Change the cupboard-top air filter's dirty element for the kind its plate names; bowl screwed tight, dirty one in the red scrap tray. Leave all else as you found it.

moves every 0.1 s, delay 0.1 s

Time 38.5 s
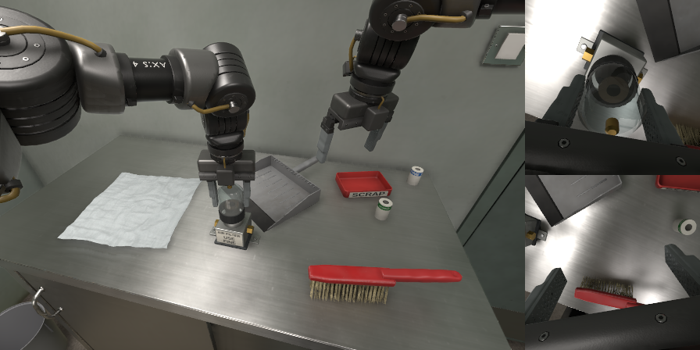C536 R543564365494599514593500538110e591492310 L482592359500600500600500500060e440511315

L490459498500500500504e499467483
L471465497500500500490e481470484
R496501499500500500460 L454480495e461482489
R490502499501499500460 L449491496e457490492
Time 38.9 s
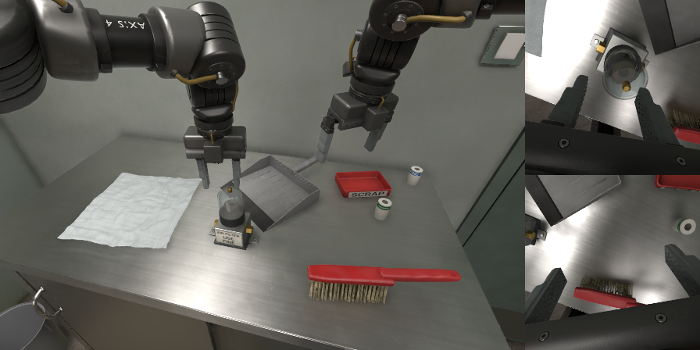C536 R543564365494599514593500538110e590492310 L476579358500600500600500500051e438502310

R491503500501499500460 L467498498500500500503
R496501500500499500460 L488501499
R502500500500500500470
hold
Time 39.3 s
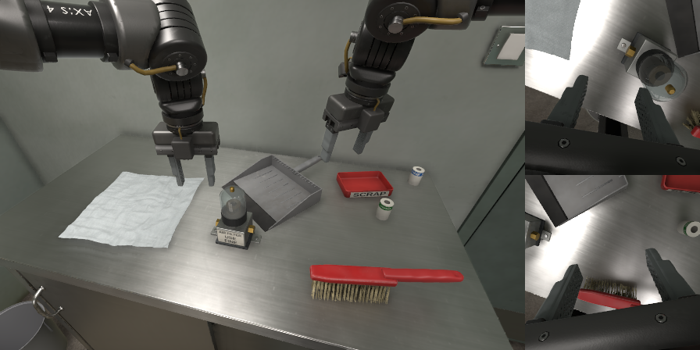C536 R541565364494599515592500539070e590492310 L466578357500600500600500500054e427499308

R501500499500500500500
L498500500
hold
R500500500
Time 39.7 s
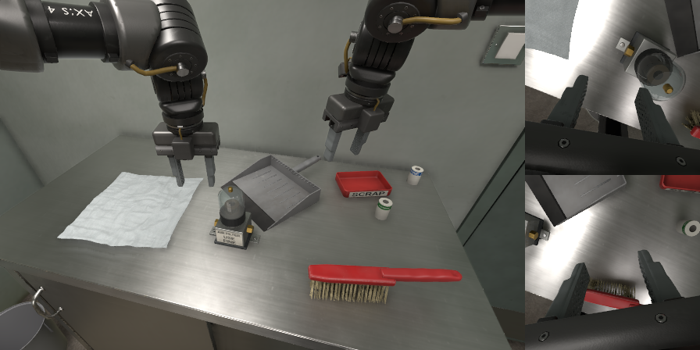C536 R541565364494599515592500539055e590492310 L466578357500600500600500500054e427499308

hold
L501500500500500500525
L503500500500502500500
L507501500500504500500
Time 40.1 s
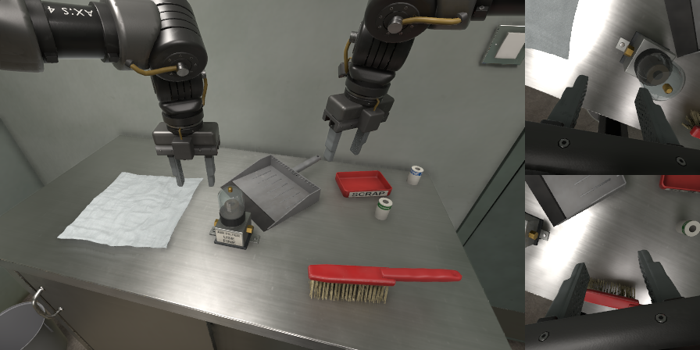C536 R541565364494599515592500539055e590492310 L466578357500600500600500499064e427499308

L516502501500509500500
L525503502500513500500
L532503503500516500500
L533504503500518500500
